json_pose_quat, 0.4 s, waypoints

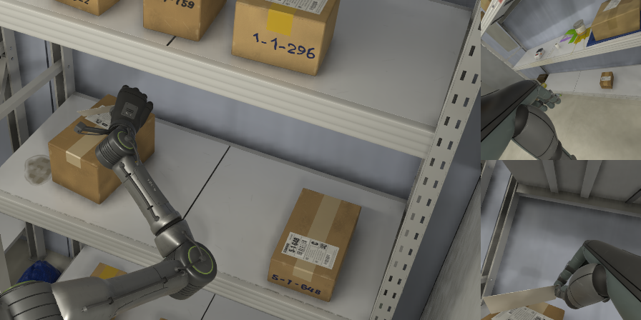R 748 -626 1189, 75 -13 -64, 47 -58 67, 0, tips 14 51 147, 20 61 149, 7 54 74, -12 51 66, -26 50 60. L 687 494 1184, 0 0 -100, -100 0 0, 114, tips 18 13 147, 25 -124 148, 5 -124 149, -15 -125 145, -33 -123 122. Camera -718 -222 2394, 66 -34 -67, -39 -92 8
{"right": {"position": [0.748, -0.626, 1.189], "rotation": [0.244, 0.818, 0.391, 0.344], "gripper": 0.000, "thumb": [0.014, 0.051, 0.147], "index": [0.020, 0.061, 0.149], "middle": [0.007, 0.054, 0.074], "ring": [-0.012, 0.051, 0.066], "little": [-0.026, 0.050, 0.060]}, "left": {"position": [0.687, 0.494, 1.184], "rotation": [0.000, 0.707, -0.707, -0.001], "gripper": 0.114, "thumb": [0.018, 0.013, 0.147], "index": [0.025, -0.124, 0.148], "middle": [0.005, -0.124, 0.149], "ring": [-0.015, -0.125, 0.145], "little": [-0.033, -0.123, 0.122]}}

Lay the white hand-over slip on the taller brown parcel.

{"right": {"position": [0.765, -0.629, 1.162], "rotation": [0.217, 0.815, 0.370, 0.390], "thumb": [0.032, 0.086, 0.128], "index": [0.027, 0.027, 0.130], "ring": [-0.013, 0.052, 0.066]}, "left": {"position": [0.686, 0.494, 1.184], "rotation": [0.000, 0.707, -0.707, 0.000]}}
